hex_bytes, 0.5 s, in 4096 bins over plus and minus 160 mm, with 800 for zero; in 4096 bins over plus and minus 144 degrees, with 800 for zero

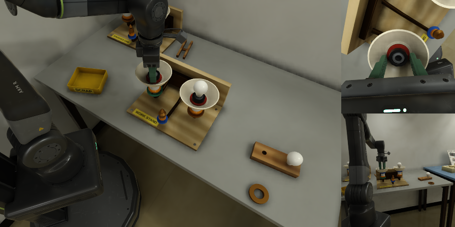R -46 498 504, 0 100 0, 2 0 -100, 50. Camera 661, 2 83 56, 100 -2 0

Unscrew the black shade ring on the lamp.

8008058038027FDB558C1
